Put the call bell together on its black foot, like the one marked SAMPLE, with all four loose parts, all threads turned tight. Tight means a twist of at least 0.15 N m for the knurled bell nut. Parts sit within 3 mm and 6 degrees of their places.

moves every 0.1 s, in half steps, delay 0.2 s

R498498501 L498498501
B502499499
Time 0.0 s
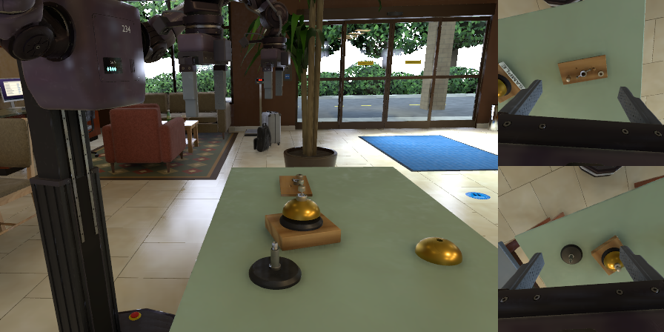C515 R483517414500600500531500595110e413432390 L520518512500600500531500595110e477433573

B507496495
B513492490
B520488485
B526485481
B532482477
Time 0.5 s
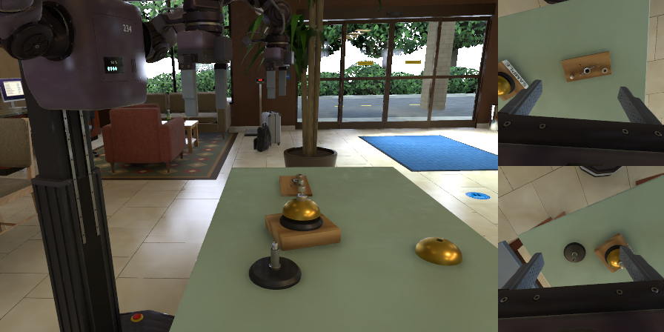C515 R484517409500600500533500594110e414432387 L523518507500600500533500594110e480433568

B536479473
B540476471
R494498500 B542474469
B544474467
B545473466
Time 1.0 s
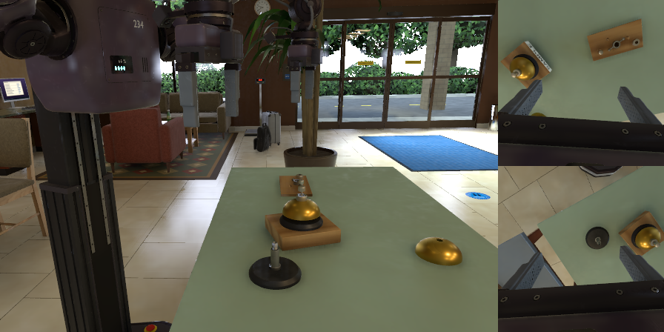C515 R489517382500600500542500591110e417432369 L538518475500600500543500591110e500433543

B545473466
B544473467
B542475469
L495498503 B539477471
B535479473
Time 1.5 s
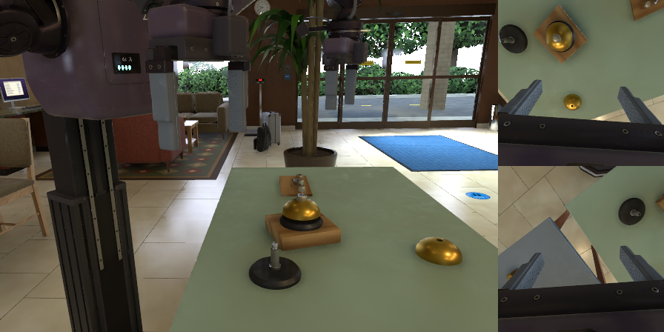C515 R491517347500600500554500584110e417432343 L551518433500600500554500584110e522433506

B531482477
B526485481
B520489486
B513492490
B506496495
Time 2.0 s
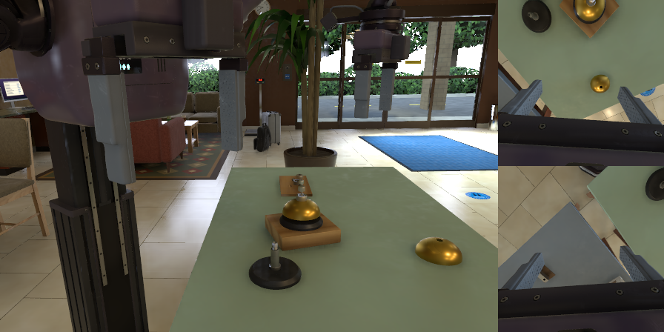C515 R489517322500600501561499579110e415432324 L557518402500600500561500579110e535433476

hold
hold
hold
hold
hold
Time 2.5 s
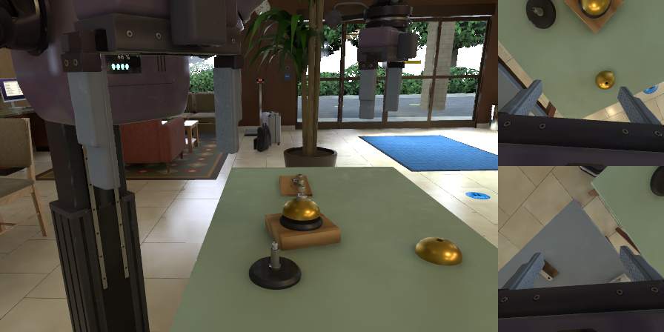C515 R488517320500600500562500578110e414432321 L557518399500600500562500578110e537433471

hold
hold
hold
hold
hold
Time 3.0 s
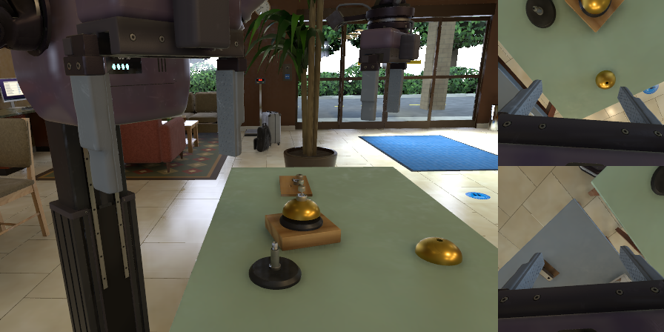C515 R489517319500600501562500578110e415432321 L557518399500600500562500578110e538433470

E510503
E534510
E567521
E598530
E617536
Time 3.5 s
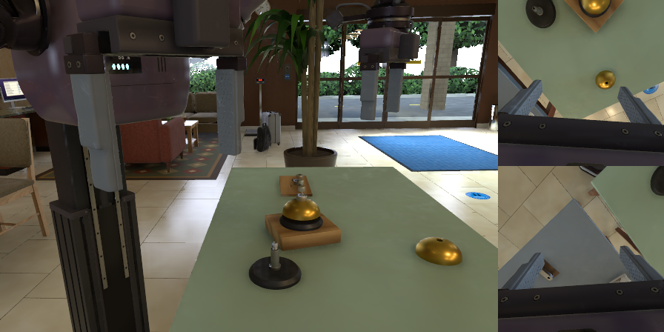C515 R489517319500600500562500578110e415432321 L557518399500600500562500578110e537433470

E619536
E604531
E573522
hold
hold
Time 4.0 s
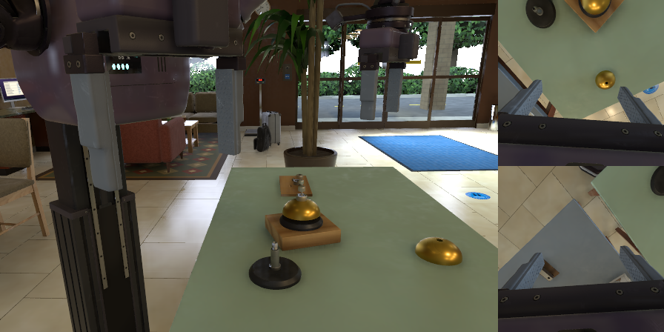C515 R489517319500600500562500578110e415432321 L557518399500600500562500578110e537433470

hold
hold
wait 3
R498494502 L498494502
R498482502e508484501 L498482502e501484492
R498464502e508466501 L498464502e501466492
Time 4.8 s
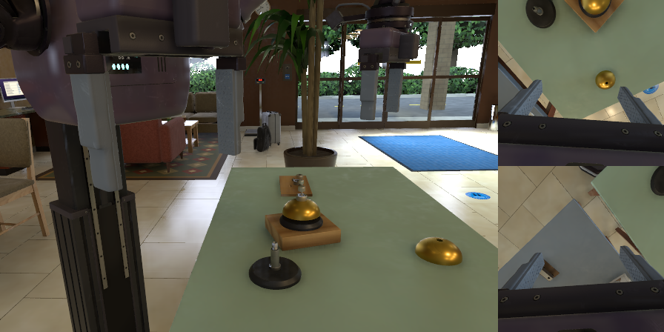C515 R489517319500600500562500578110e415432321 L557518399500600500562500578110e537433470

R498452502e506458501 L498452502e501458492
R498450504e506458503 L498450504e499458494
R498454502e508460503 L498454502e499460492
R498462502e508464499 L498464502e503464492
R498478502e508470497 L498478502e505470491
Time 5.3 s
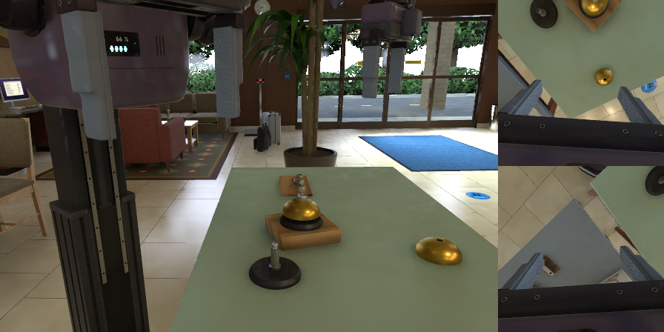C515 R489507319500600500562500578110e414423321 L557508399500600500562500578110e537424470

hold
hold
L498498502
hold
R498496502
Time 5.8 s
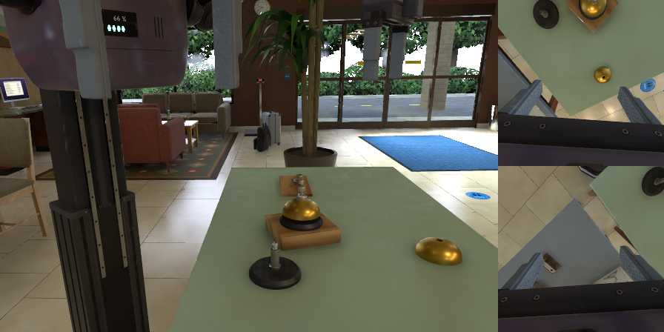C515 R489503319500600500562500578110e415417321 L557504399500600500562500578110e537418470

L497502506
L497510512500502500500
L495524526500506500500
L491542541500508500500
L489556555500510500500
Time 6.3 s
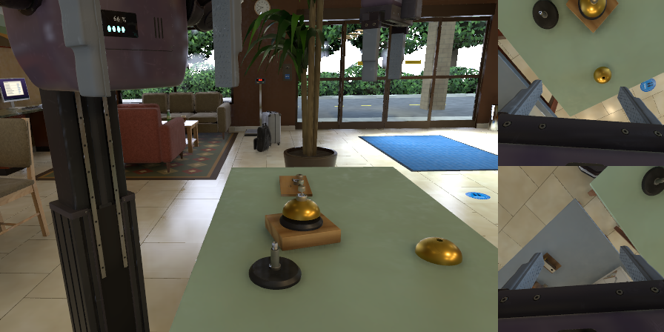C515 R489502319500600500562500578110e415417321 L557504400500600500563500578110e538418471

L488566565500512500500
L485574571500514500500e517548555
L485576571500514500500e515554554
L485576571500514500500e513564558
L485574569500514500500e507564557
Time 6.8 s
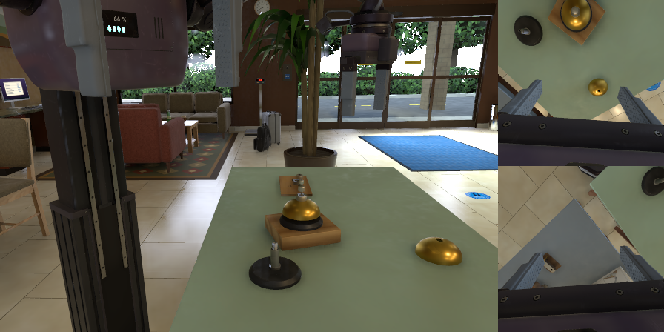C515 R489502319500600500562500578110e415417321 L554521415500600500571500571110e541427484

L485574569500514500500e501568559
L485574569500514500500e493566560
L485574571500514500500e484568563
L485572571500514498500e478570560
L485566575500516498460e468562565
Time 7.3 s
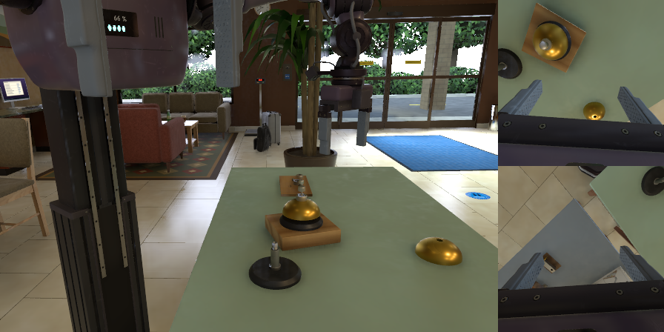C515 R489502319500600500562500578110e415417321 L551542434499600500580501560110e542446502

L484556581500516500460e458548565
L483544585500516500460
L483532591500518498500
L480524596500520498460e421522571
L477518600500520500460e418506560
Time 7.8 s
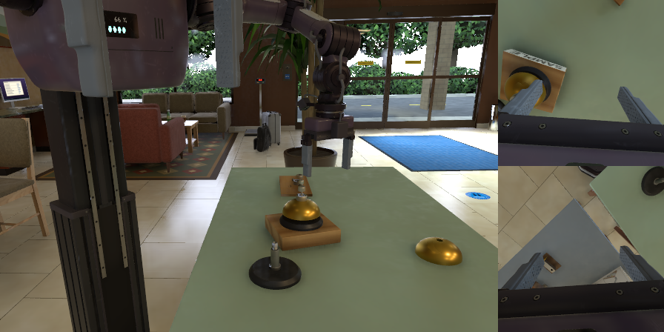C515 R489502319500600500562500578110e415417321 L547560455499600500588501548103e530461521

L479516600500520500464
L481518600500522500500
L482516598500522498500
L479518600500522500500
L480520596500520500500e431490518
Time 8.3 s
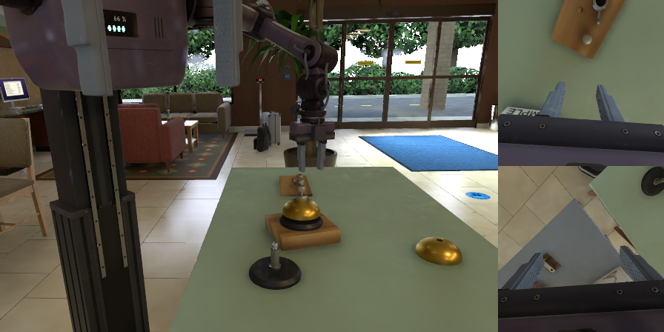C515 R489502319500600500562500578110e415417321 L542566483500600499596500530039e505464538

L483524585500518498500e446492511
L486528567502514498500e471494508
L488530547502510500500e492496501
L493530525500506500500e502502498
L497522510
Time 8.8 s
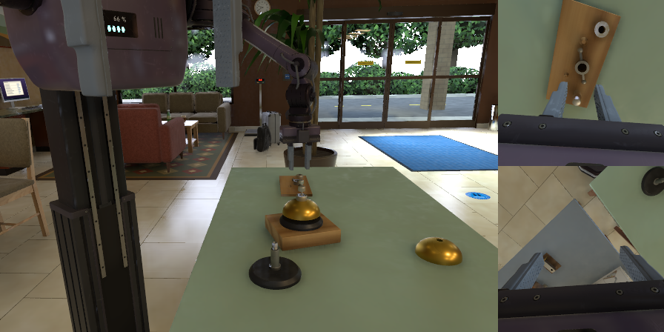C515 R489502319500600500562500578110e415417321 L538572507500600500599500512038e488461543

L498512502
L498504500
hold
L496498500
hold
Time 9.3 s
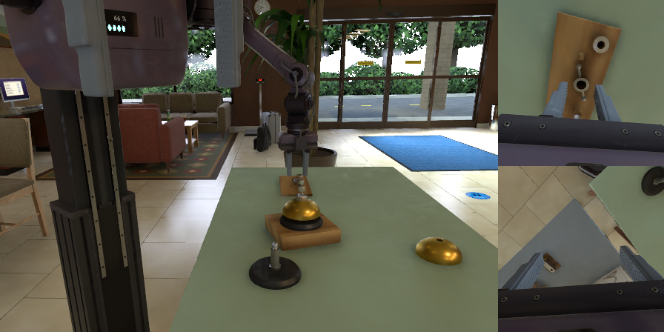C515 R489502319500600500562500578110e415417321 L538578511500600500600500510038e489461543

hold
hold
L496498500
L494496499
hold
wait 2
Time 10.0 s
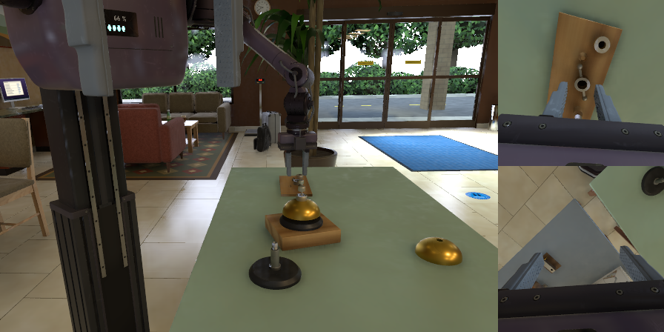C515 R489502319500600500562500578110e415417321 L537578511500600500600500510038e489461543

L500504498500500500497
L500510498
L500516500
L500520500
L500520498
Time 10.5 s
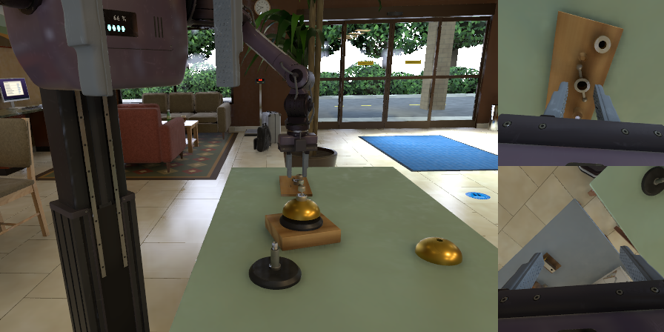C515 R489502319500600500562500578110e415417321 L537579511500600500600500510037e490461543

L500516500
L498510500
L498506498
L496502500
hold
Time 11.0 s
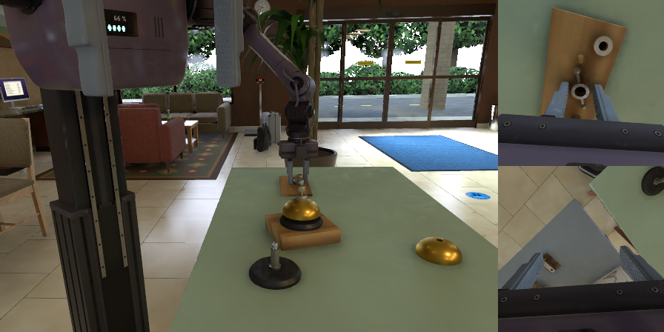C515 R489502319500600500562500578110e415417321 L538584510500600500600500510035e494462542

L498498500500500500465
L498498500
hold
hold
hold
hold
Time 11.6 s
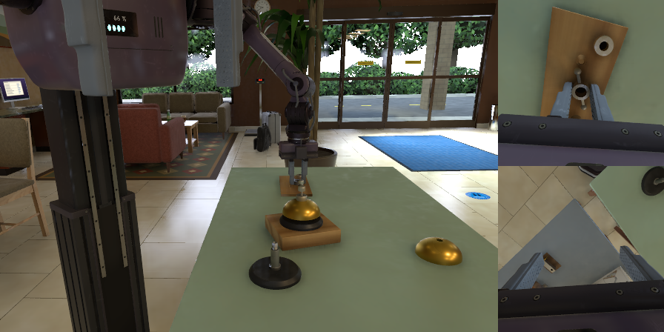C515 R489502319500600500562500578110e415417321 L538584510500600500600500510024e494463542

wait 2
L498492500
L498482500
L495468495e481498504
L494458487e477498505
L492452471e485496504
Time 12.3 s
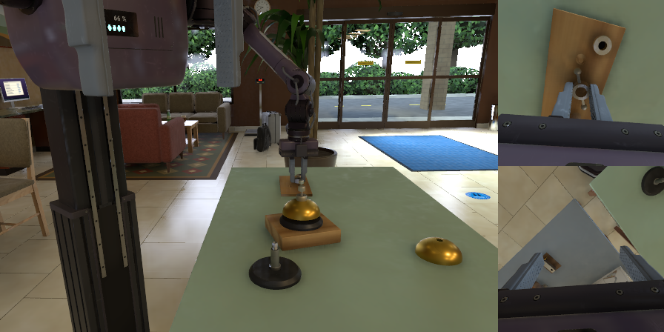C515 R489502319500600500562500578110e415417321 L538582510500600500600500510023e493462542

L486454452e498496502
L482460431e514502498
L480464417e529508494
L477466410e544508489
L475468406e558508485
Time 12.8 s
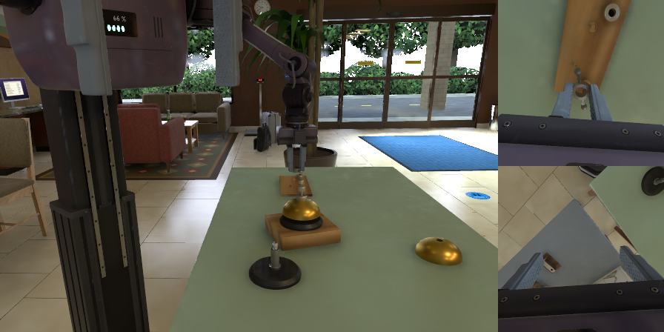C515 R489502319500600500562500578110e415417321 L535570498500600500599500510023e490461543

L475468406e572508475
L477468408e582506470
L477468406
L475468406
L475470406
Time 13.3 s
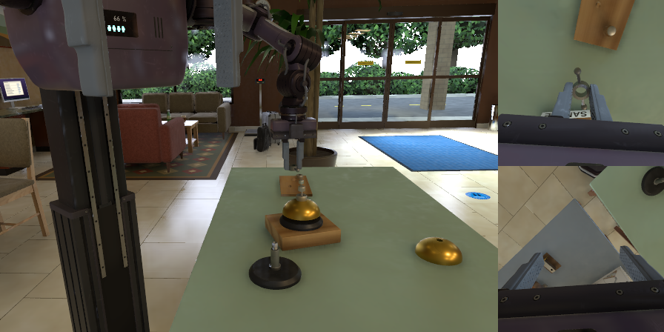C515 R489502319500600500562500578110e415417321 L529561472500600500600500510023e506463538

L475472406
L475478406
L474484404e593484381
L474492402
L476496402
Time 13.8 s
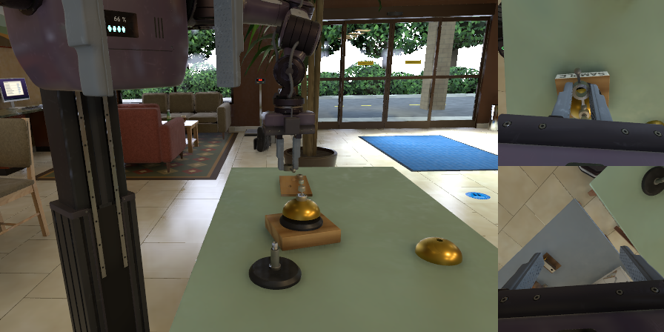C515 R489502319500600500562500578110e415417321 L523555446500600500600500510023e534462517

L474500404
L474502404
L476508404e521502378
L475514406e508504384
L477522406
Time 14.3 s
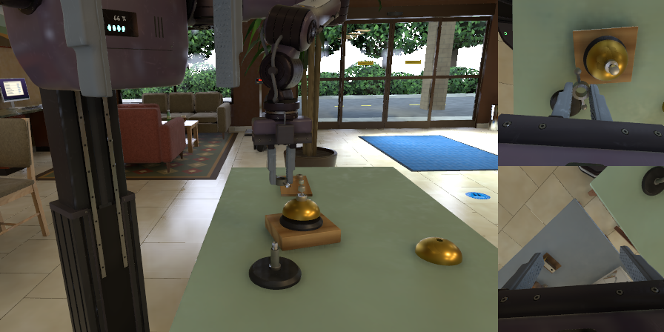C515 R489502319500600500562500578110e415417321 L518554421500600500599500510023e550461482

L477526410
L480526419
L482522431
L488516454
L491508473
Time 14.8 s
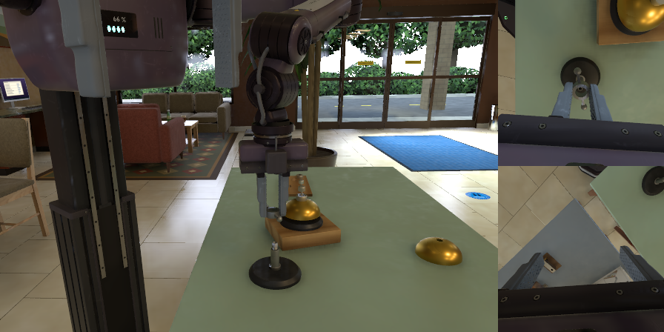C515 R489502319500600500562500578110e415417321 L511561394500600501599500510023e549465453

L495502489
hold
hold
hold
hold
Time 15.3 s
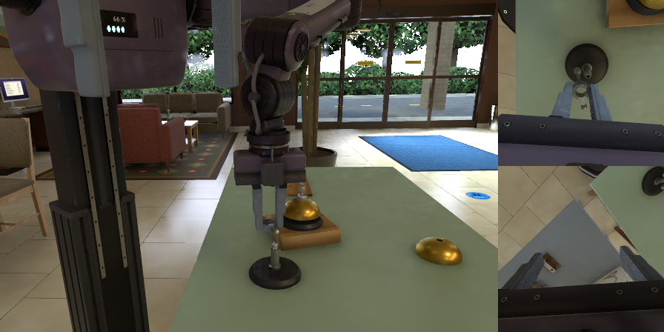C515 R489502319500600500562500578110e415417321 L510563388500600500600500510023e547467445

hold
L500500504
L501500504
hold
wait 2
L501502504
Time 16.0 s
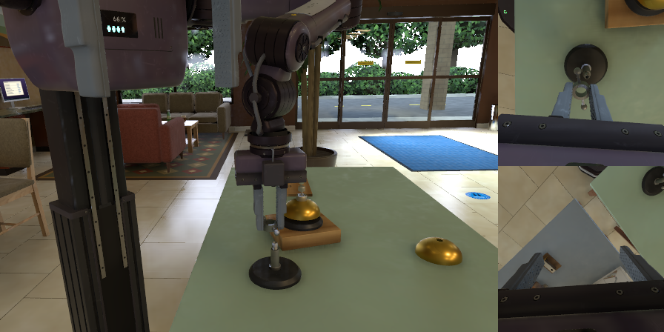C515 R489502319500600500562500578110e415417321 L510563388500600500600500510023e547467446

L503506506
L507514509
L509518511e500500502
L507522511e500504502
L505524507
L501526504
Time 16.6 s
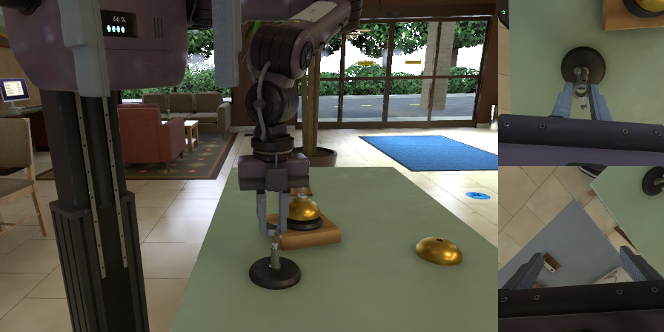C515 R489502319500600500562500578110e415417321 L512566390500600500600500510023e547468447

L500524502
L498526502
L498528502
L498528502
L500528502
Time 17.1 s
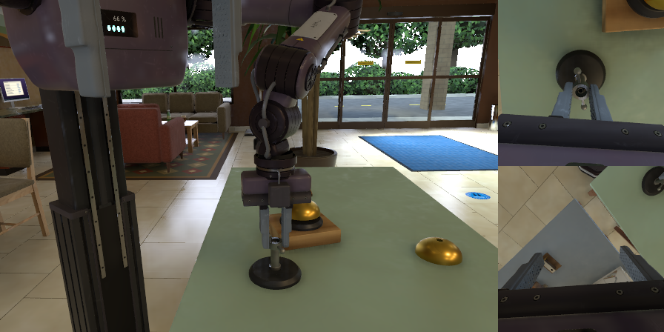C515 R489502319500600500562500578110e415417321 L512574390500600500600500510023e547471447

L500524504
L500518502
L498512502
L498506502
hold
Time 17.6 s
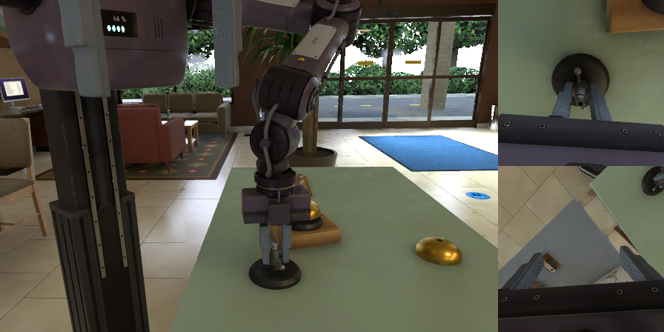C515 R489502319500600500562500578110e415417321 L512581390500600500600500510023e546476446

hold
L500500502500500498519
hold
L500500502500500500500
hold
hold
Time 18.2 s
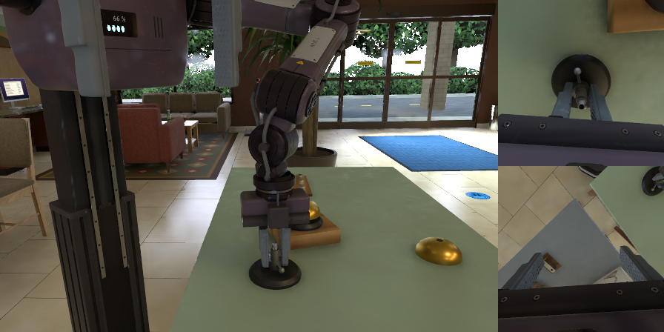C515 R489502319500600500562500578110e415417321 L512582390501600500600499510023e545476445

hold
hold
hold
L500494502
L500486502
L500470502
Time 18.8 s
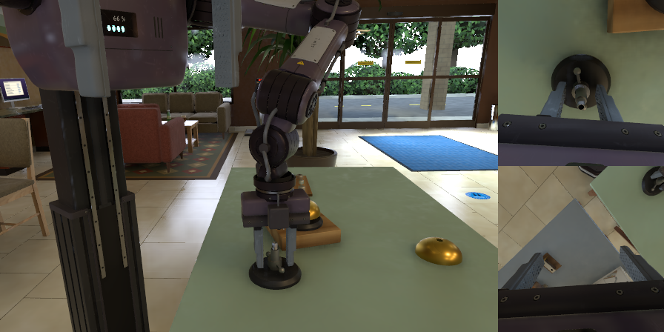C515 R489502319500600500562500578110e415417321 L512582390500600500600500510042e545476445

L498454502e506470501
L503446504500504500500
L517444506500512500500
L535452508500524500500
L559466513500538500500
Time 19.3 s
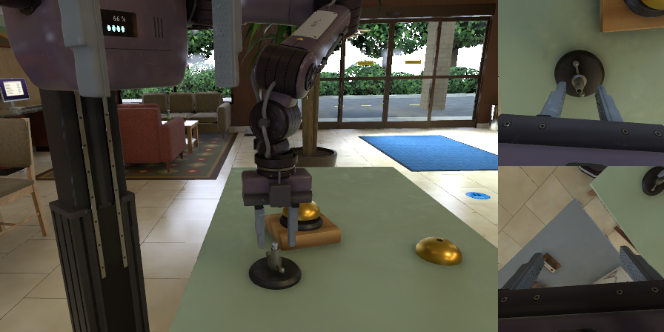C515 R489502319500600500562500578110e415417321 L513571391500600500600500507042e547470447

L578482518500550500500
L592492522500558500500
L600498523500562500540
L600500521500564500540e503472523
L600502521500564500540
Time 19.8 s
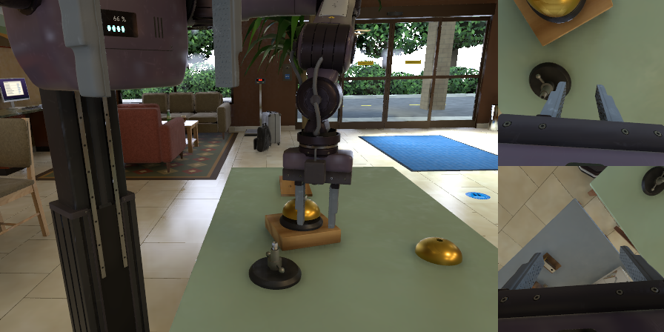C515 R489502319500600500562500578110e415417321 L531565394500600500595500470042e550462457

L600504521500564498540
L600508523500566498540
L600508521500566500539
L600510521500564500500e500508488
L598508520498564498500e498518486
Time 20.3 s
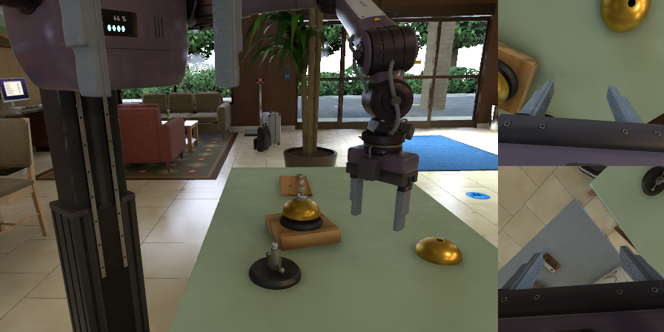C515 R489502319500600500562500578110e415417321 L562567400500600500555500417084e551457462

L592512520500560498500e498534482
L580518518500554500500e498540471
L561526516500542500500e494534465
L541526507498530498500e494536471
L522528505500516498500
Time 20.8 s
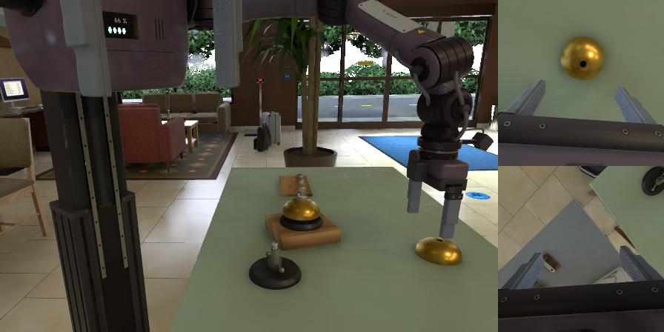C515 R489502319500600500562500578110e414417321 L587571405499600500503500400101e550462459

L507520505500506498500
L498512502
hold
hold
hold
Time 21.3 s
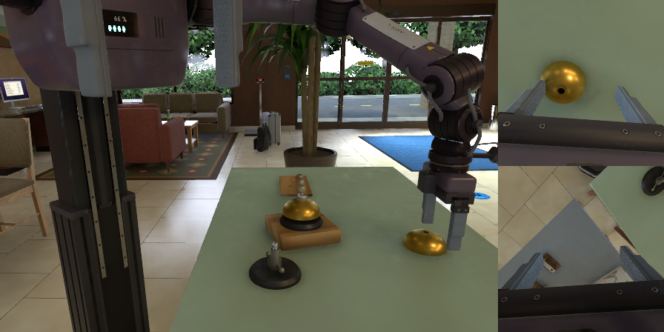C515 R489502319500600500562500578110e414417321 L592577406500600500492500400101e549468455

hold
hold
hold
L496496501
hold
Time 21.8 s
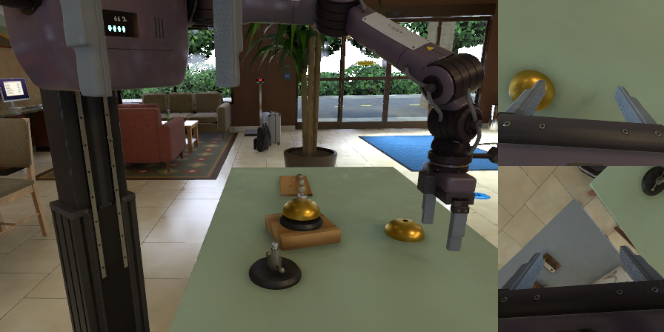C515 R489502319500600500562500578110e414417321 L592577406500600500492500400101e549468455

hold
hold
L495498507500500500497
L492498515
L491498527
L487498539
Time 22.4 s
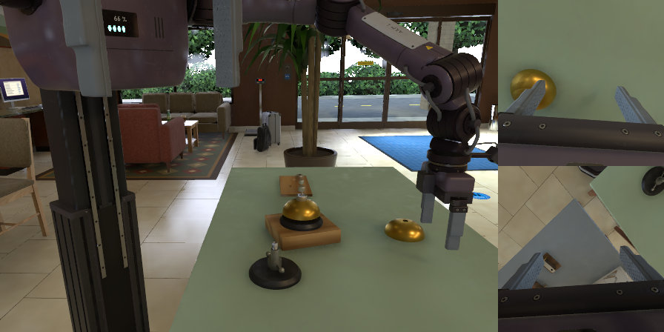C515 R489502319500600500562500578110e414417321 L592577407500600500492500400101e549468455

L484498548
L483500554
L483500554
L483500552
L484508544
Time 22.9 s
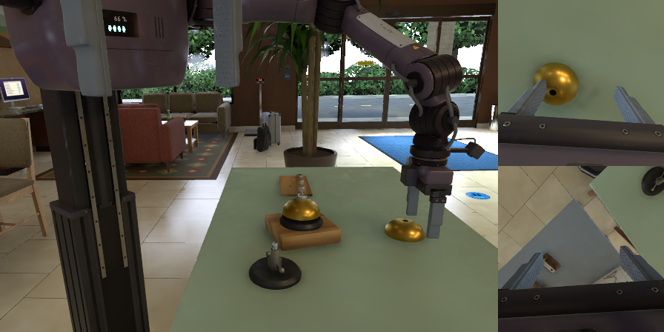C515 R489502319500600500562500578110e414417321 L589577417500600500492500400098e551466467

L488518535
L491526521
L495530511
L496528503
L496522500
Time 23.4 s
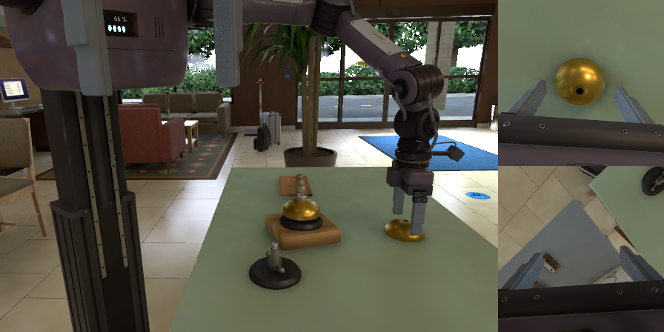C515 R489502319500600500562500578110e415417321 L586582428500600500492500400098e550466476

L498512500
L498504502
hold
hold
L498498500500500500460
L498498500500500500460
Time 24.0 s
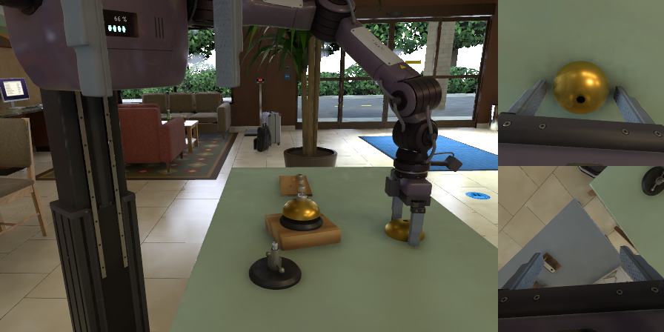C515 R489502319500600500562500578110e415417321 L586587428500600500492500400098e550469475

L498500500500500500460
L498498502500500500460
L496498501500500500460
L496498501500500500490
L498498500500500500490
L498498500500500500490
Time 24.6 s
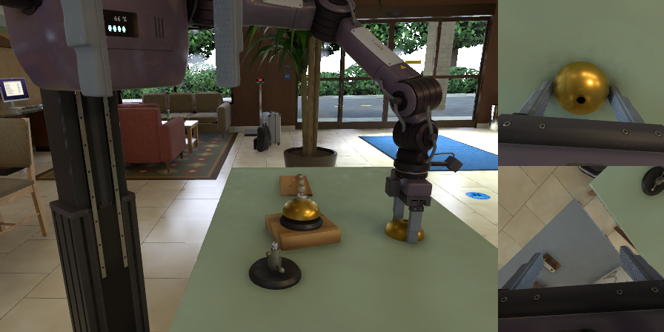C515 R489502319500600500562500578110e415417321 L586587428500600500492500400080e550470475

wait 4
L498490502
L496480501
L488464497500506498500
L477450493500516500500
L459440487500528500500e500460512
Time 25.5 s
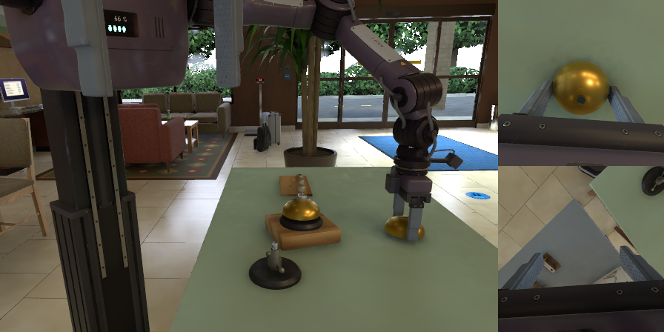C515 R489502319500600500562500578110e415417321 L586585428500600500492500400080e550469475

L444434481500538500500
L431432475500548500500
L423432474500556500500
L419436472500558502500
L417442470502558502500
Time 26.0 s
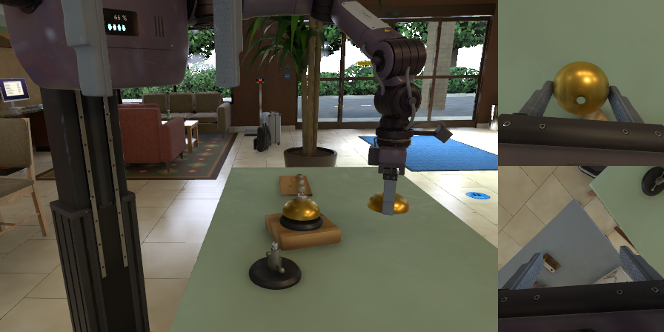C515 R489502319500600500562500578110e415417320 L572567423500600500458500409080e550458482

L415452469502562500500e500472480
L411464467500564500500e500470468
L405480466500568502500
L400492465500572502500
L398496463500572500500
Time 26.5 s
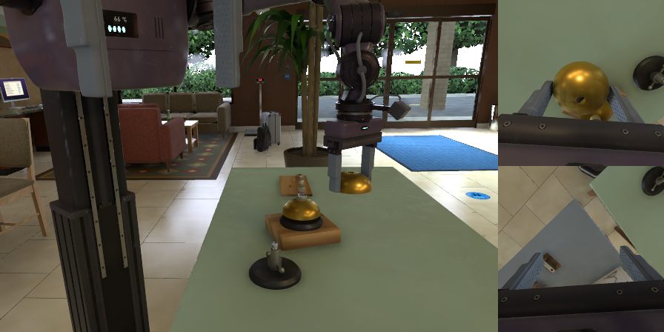C515 R489502319500600500562500578110e415417321 L548554414500600500414500449080e549449480

L402500466500570500500
L411514469500564500500
L423528472500554500500
L444540481500540502500
L465546488498526502500e496520455
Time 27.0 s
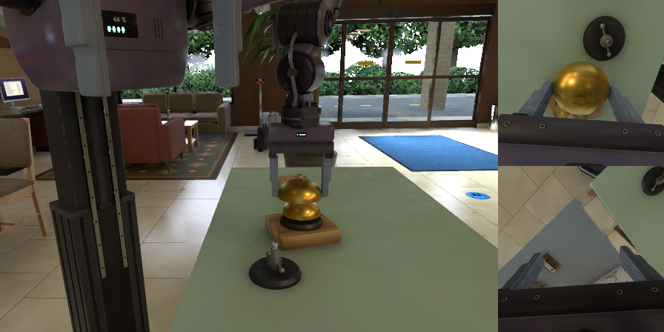C515 R489502319500600500562500578110e415417321 L523556404500600500401500513080e550447463

L480540496498514500500e498520471
L492528501e500518486
L498514502500500500500
L498504502
hold
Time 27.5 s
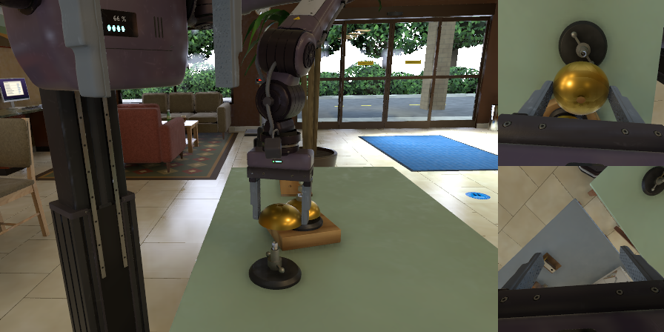C515 R489502319500600500562500578110e415417321 L516566402500600500405500530080e549453452

hold
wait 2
L502498502
hold
hold
L500498502
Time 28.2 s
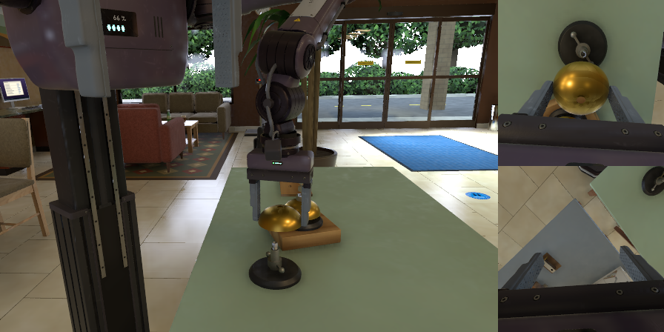C515 R489502319500600500562500578110e415417321 L516567402500600500405500530080e549453452

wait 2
L497500496
L493500489
L491502477
L488504468
L486508464
